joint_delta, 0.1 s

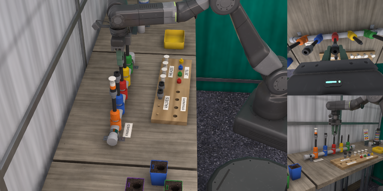R joints -36 44 48 0 89 10, 599 315 199, 0 0 -100, 45 -89 0, 26. Torso joints 404. Base. Camera -189 1369 1063, 43 -66 -62, -84 -53 -1

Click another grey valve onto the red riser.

R500505516500480500490 B500500500
